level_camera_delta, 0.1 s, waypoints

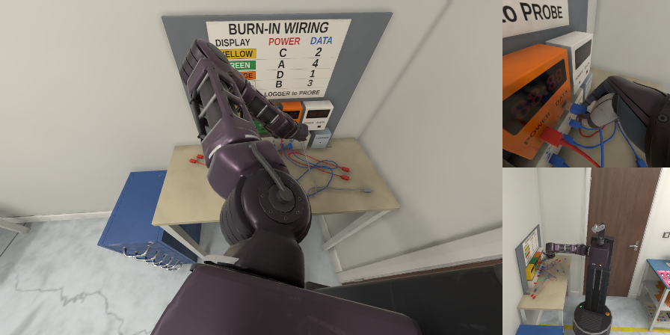R 179 466 543, -7 81 59, 99 1 10, 5, tips 10 26 105, 13 49 106, 6 38 53, -9 36 47, -18 35 43. Base. Head -78 52. Camera 609, 0 79 61, 100 0 0

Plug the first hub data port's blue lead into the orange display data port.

R498498501499502501495t505524491i504478490m500499500r501499501l500500500 B500500500 E502500
